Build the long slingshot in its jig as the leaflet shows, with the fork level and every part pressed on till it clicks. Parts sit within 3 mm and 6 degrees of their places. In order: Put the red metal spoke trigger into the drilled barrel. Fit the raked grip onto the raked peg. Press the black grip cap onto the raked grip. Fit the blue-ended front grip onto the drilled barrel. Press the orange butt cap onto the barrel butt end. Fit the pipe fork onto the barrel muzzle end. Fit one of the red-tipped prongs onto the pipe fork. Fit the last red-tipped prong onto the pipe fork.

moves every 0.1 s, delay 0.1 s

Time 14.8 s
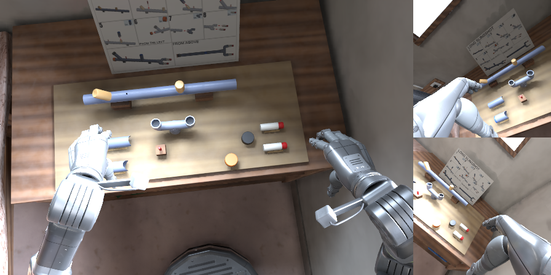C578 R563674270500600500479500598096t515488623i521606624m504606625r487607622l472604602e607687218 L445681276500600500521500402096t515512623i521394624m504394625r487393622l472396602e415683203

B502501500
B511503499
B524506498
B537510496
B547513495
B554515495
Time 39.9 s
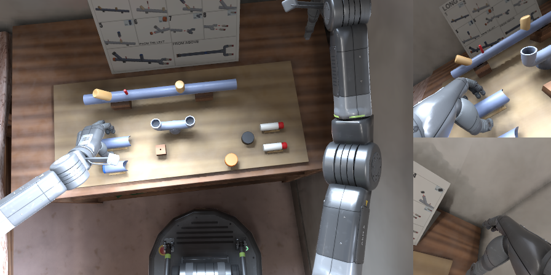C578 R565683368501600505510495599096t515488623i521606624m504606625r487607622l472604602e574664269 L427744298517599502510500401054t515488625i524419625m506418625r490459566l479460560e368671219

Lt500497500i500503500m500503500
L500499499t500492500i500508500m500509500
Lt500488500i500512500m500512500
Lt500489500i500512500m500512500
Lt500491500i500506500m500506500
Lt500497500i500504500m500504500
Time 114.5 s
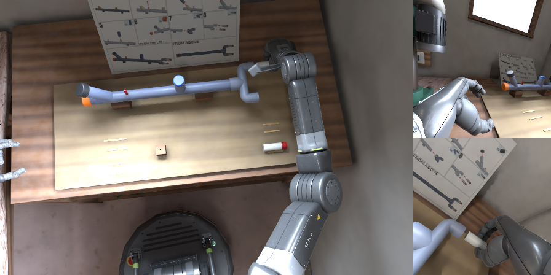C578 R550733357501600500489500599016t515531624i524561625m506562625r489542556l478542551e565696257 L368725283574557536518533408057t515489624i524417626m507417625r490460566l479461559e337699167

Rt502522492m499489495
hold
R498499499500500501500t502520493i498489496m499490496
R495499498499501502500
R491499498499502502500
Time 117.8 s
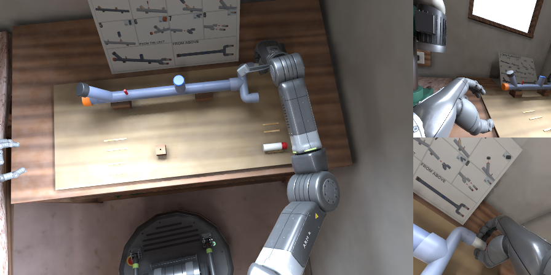C578 R542733356499600499491500600021t515528624i523564625m506564625r489542556l478542551e564697257 L368725283574557536518533408057t515489624i524417626m507417625r490460566l479461559e337699167

Rt500491500i500510500m500510500r500499504l500499503
Rt500494500r501497504l501498505
Rr500499505l500500504
Rr500500504l500500502
R501491497r500500504l500500502
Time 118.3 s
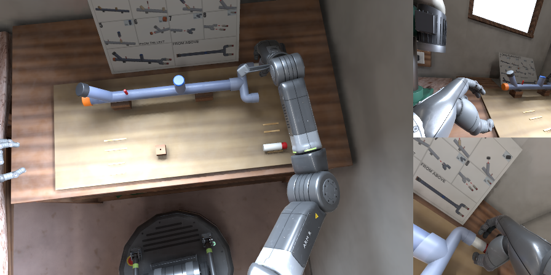C578 R542733356499600499491500600040t515519624i523574625m507574625r490540562l478540556e564697257 L368725283574557536518533408057t515489624i524417626m507417625r490460566l479461559e337699167

R502480493r500500502
R505475479r500500502
R508479462l501500501
R511489448
R513495442
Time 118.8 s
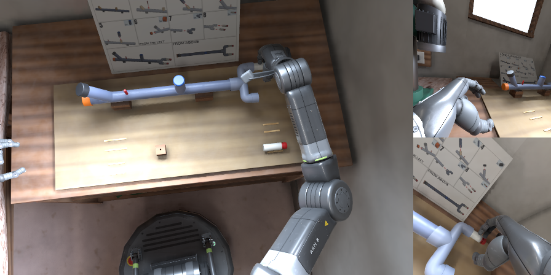C578 R544725346499600500491500600040t515519624i523574625m507575625r490541566l478540558e571696252 L368725283574557535518533408057t515489624i524417626m507417625r490460566l479461559e337699167

R513501440l500499501
R513505440e543478449
R512509441e541466449
R513512441e538449450
R512515444500500499500e531430457
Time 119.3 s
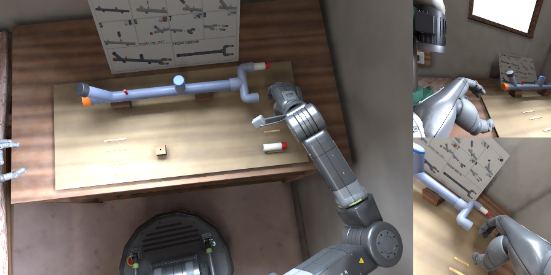C578 R550727318499600500491500600040t515519624i523574625m507575625r490541566l478539559e591688229 L368725283574557536518534408057t515489624i524417626m507417625r490460566l479461559e337699167

R510516446
R507516453499499500500
R505512463
R504507478
hold
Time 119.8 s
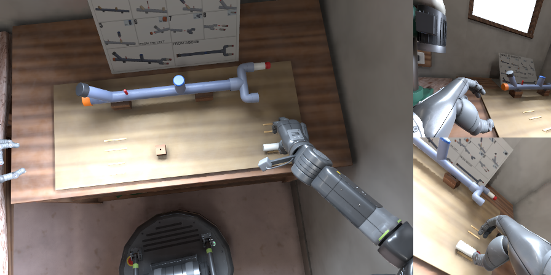C578 R554734296500600500490500599040t515519624i523574625m507575625r490541566l478539559e599653215 L368725283574557536518534408057t515489624i524417626m507417625r490460566l479461559e337699167

R501500498
hold
hold
R500507501
R500514501
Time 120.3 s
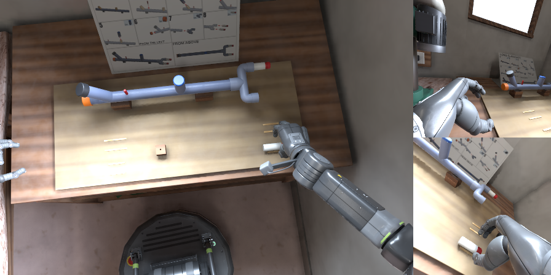C578 R554734294500600500490500600040t515519624i523574625m507575625r490541566l478539559e599649214 L368725283574557536518534408057t515489624i524417626m507417625r490460566l479461559e337699167

R500520501
R500520501500500499500
R500519500
R500516500
R500510500
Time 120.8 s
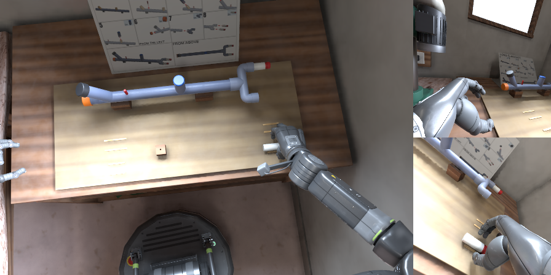C578 R555744295500600500490500599040t515519624i523574625m507575625r490541566l478539559e599657215 L368725283574557536518534408057t515489624i524417626m507417625r490460566l479461559e337699167

hold
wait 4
R500499501
R500499502
hold
hold
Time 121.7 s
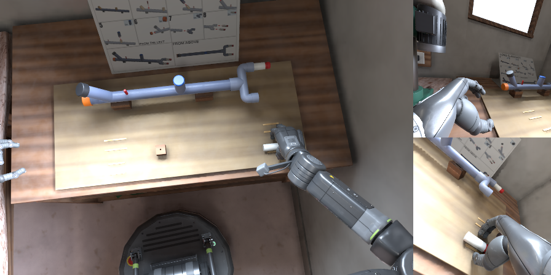C578 R555745295500600500490500599040t515519624i523574625m507575625r490541566l478539559e599660216 L368725283574557536518534408057t515489624i524417626m507417625r490460566l479461559e337699167

hold
Rt500505500i500494500m500494500
R499499500t500511500i500489500m500489500
R499499499500499500500t500511500i500488500m500488500
Rt500511500i500494500m500494500
Rt500498500i500495500m500495500
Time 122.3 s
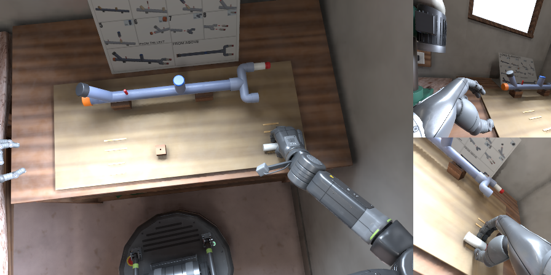C578 R554745295500600500489500599020t515528624i524563626m507563626r490541566l478539559e599660216 L368725283574557536518534408057t515489624i524417626m507417625r490460566l479461559e337699167

R500500500500500501500t501507498i500496499m500496498
Rt502519493i499490496m499491495r500500497l501501498
R500498501t503529489i498488495m499489494
R500489505t503526490r500500497l501501497
R501479511t503528489i498486495m499487495r500500497
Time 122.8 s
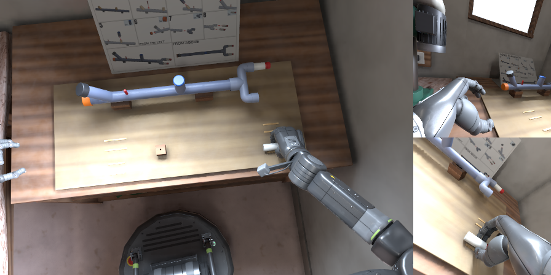C578 R554745295500600500489500599016t515530624i524561625m506561624r490541564l479540558e599659215 L368725283574557536518534408057t515489624i524417626m507417625r490460566l479461559e337699167

R502474526l500500498
R504476540500500499500t503527490r500500497l500500498
R505479551
R505483554500500500500t503524491i497488496m500488495r500501497l500501498
R499488554t503523492m500489495l500501498
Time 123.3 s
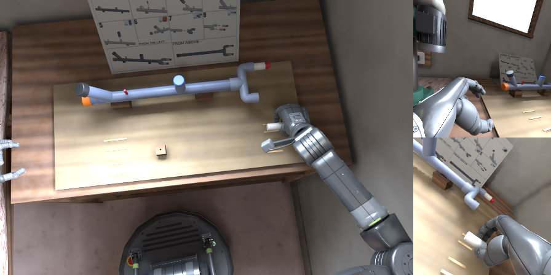C578 R556734311500600500489500599016t515530624i524561625m506561625r490541560l479540554e599672218 L368725283574557536518534408057t515489624i524417626m507417625r490460566l479461559e337699167

R492494551t503522492i498489496m500490495r500501497l500501498
R488499542t502521493m499490496l500501498
R488502530t502520493r500501498
R493502516
Rr499501499
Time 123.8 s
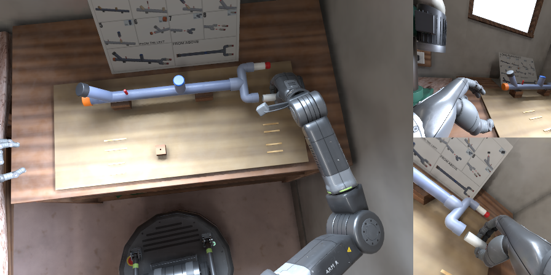C578 R553733331500600499489500599016t515530624i524561625m506561625r490542556l478542551e586695234 L368725283574557536518533408057t515489624i524417626m507417625r490460566l479461559e337699167

hold
hold
hold
hold
R500500499
hold
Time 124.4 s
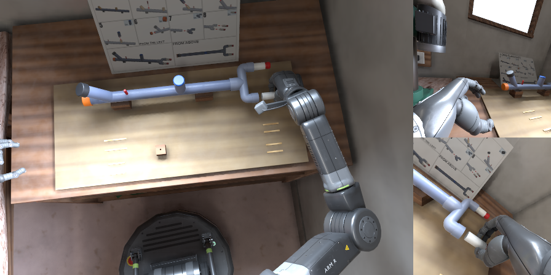C578 R553733332500600500489500599016t515530624i524561625m506561625r489542556l478542551e584695236 L368725283574557536518534408057t515489624i524417626m507417625r490460566l479461559e337699167

R500499499
hold
hold
R495499499
R491499498500499501500
R488500498
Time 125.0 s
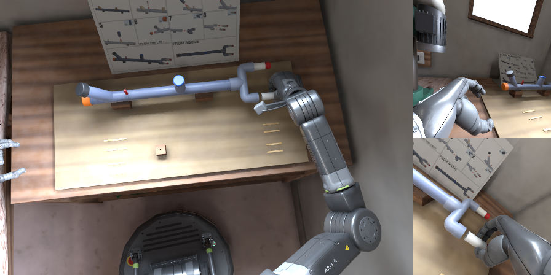C578 R552733332500600500489500599016t515530624i524561625m506561625r489542556l478542551e584695236 L368725283574557536518534408057t515489624i524417626m507417625r490460566l479461559e337699167

R490500499
R494500499
hold
R500499499
hold
hold
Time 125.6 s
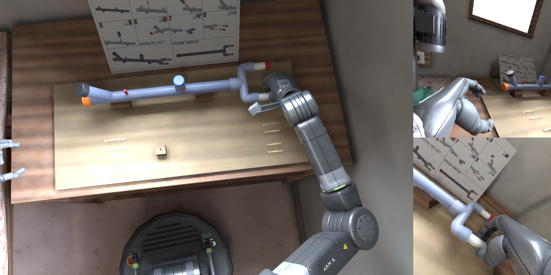C578 R548733331499600500488500599016t515530624i524561625m506561625r489542556l478542551e584696236 L368725283574557536518534408057t515489624i524417626m507417625r490460566l479461559e337699167

R494499499
R489499499
R485499498
R487499498
hold
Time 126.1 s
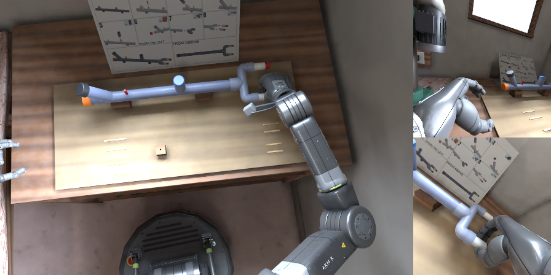C578 R545733331499600500489500599016t514530624i524561625m506561625r489542556l478542551e583697237 L368725283574557536518534408057t515489624i524417626m507417625r490460566l479461559e337699167

hold
Rt503521493r500501500
hold
R501499500
R505498501
R505498501
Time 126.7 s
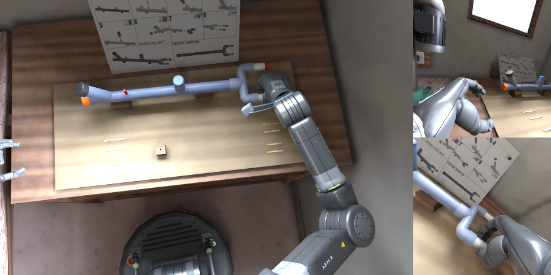C578 R544733331500600500489500599016t514530624i523561625m505561625r490543556l478542551e582698237 L368725283574557536518534408057t515489624i524417626m507417625r490460566l479461559e337699167

R504498500
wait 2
R501499500t500511497i499494498m500495498
Rt499500500i500499500m500499500
R500499500t500499500i500501500m500501500
Rt500499500i500502500m500502500
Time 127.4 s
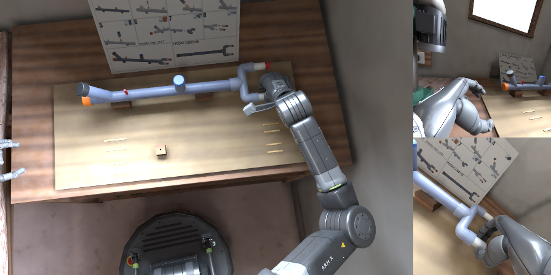C578 R545733331499600500488500599018t515529624i524562625m506562625r490543556l478542551e583697237 L368725283574557536519534408057t515489624i524417626m507417625r490460566l479461559e337699167

R499500499t500499500i500502500m500502500
R499498499t500498500i500503500m500503500
R500490499t500492500i500508500m500509500r500498503l501498502
R502479497502499500500t500492500i500509500m500510500r500497504l500499503
R504468492505498501500i500507500r500498507l501498506e513483492
R508462486507497501500i500504500e521477482
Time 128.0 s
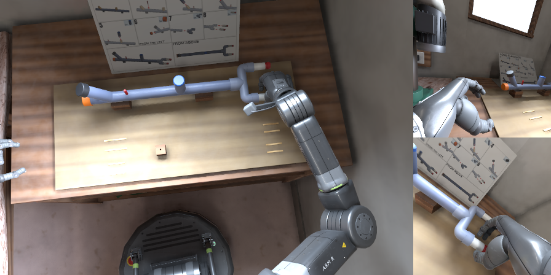C578 R545731331499600500489499599031t515523624i524569625m506569626r490542557l478541552e583696237 L368725283574557536518534408057t515489624i524417626m507417625r490460566l479461559e337699167

R511459481510496502500r500499503l500500503
R513461478512496502500r500500502l500500502
R511468480510496502500r500500502
R508476485508497501500
R503487492r500500502l501500501
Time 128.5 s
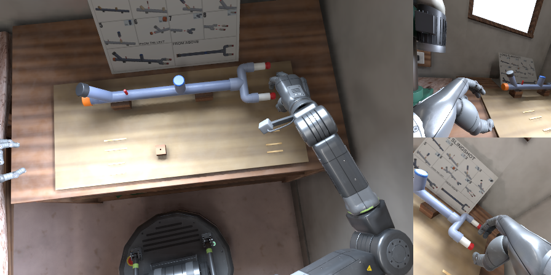C578 R550712323497598517483483597040t515519624i524574625m506574626r490540564l478539558e595681224 L368725283574557536518534408057t515489624i524417626m507417625r490460566l479461559e337699167

hold
hold
hold
R500500501500499500500
hold
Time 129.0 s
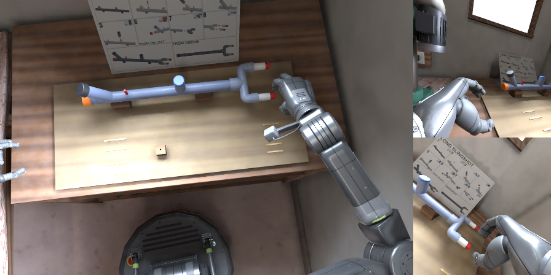C578 R550708321496598520481479596040t515519624i524574625m506574626r490540566l479539559e597676221 L368725283574557536518534408057t515489624i524417626m507417625r490460566l479461559e337699167

hold
hold
hold
hold
hold
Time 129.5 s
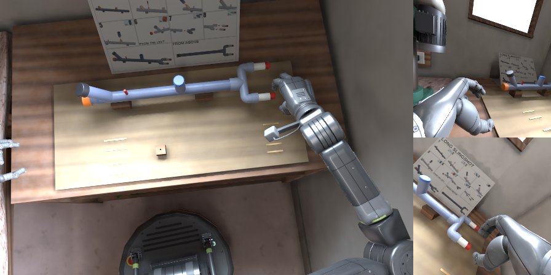C578 R550709321496598521480479596040t515519624i524574625m506574626r490540566l479539559e597676221 L368725283574557536518534408057t515489624i524417626m507417625r490460566l479461559e337699167

hold
hold
hold
hold
hold
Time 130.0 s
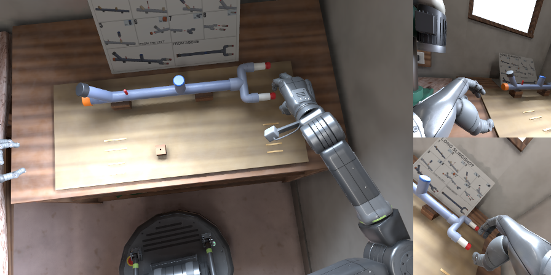C578 R550709321496598521481479596040t515519624i524574625m506574626r490540566l479539559e597676221 L368725283574557536518534408057t515489624i524417626m507417625r490460566l479461559e337699167

done
